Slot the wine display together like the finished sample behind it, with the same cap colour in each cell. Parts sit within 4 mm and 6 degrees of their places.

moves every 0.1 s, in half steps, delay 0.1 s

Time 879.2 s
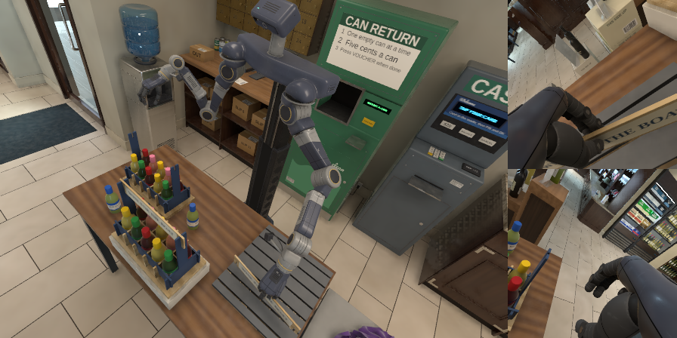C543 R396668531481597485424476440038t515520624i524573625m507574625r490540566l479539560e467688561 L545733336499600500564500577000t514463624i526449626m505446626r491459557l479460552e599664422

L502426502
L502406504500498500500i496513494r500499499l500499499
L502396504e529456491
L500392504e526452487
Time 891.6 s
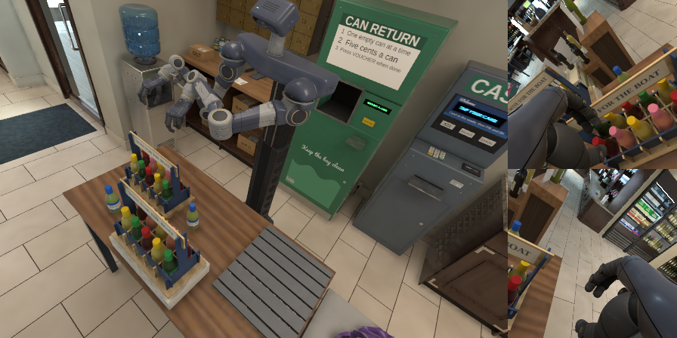C543 R396668531481597485424476440038t515520624i524573625m507574625r490540566l479539560e467688561 L436671487497599490558510581023t515472624i523434625m506434626r490460564l478461559e490632446

hold
hold
hold
hold
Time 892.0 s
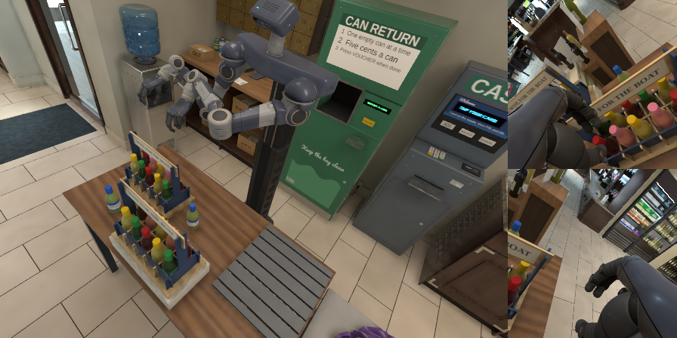C543 R396668531481597485424476440038t515520624i524573625m507574625r490540566l479539560e467688561 L436671488498599490558509581023t515472624i523434625m506434626r490460566l478461559e490632446

hold
hold
hold
hold
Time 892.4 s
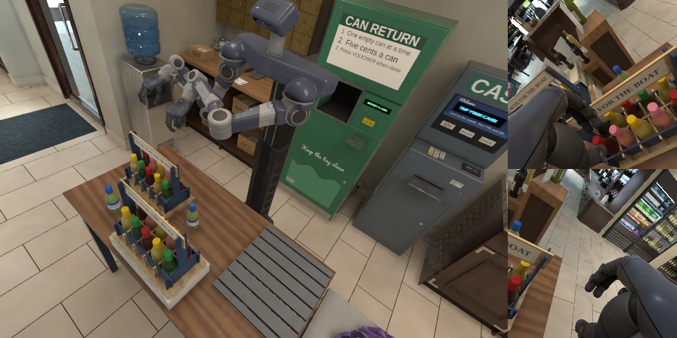C543 R396668531481597485424476440038t515520624i524573625m507574625r490540566l479539560e467688561 L436671488498599490558509581023t515472624i523434625m506434626r490460566l478461559e490632446

hold
hold
hold
hold
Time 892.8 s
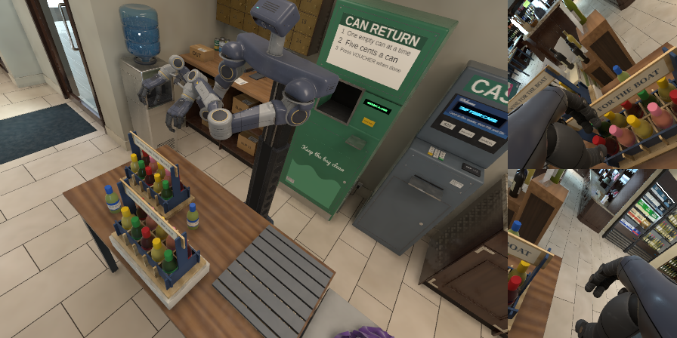C543 R396668531481597485424476440038t515520624i524573625m507574625r490540566l479539560e467688561 L436671488498599490558509581023t515472624i523434625m506434626r490460566l478461559e490632446

done
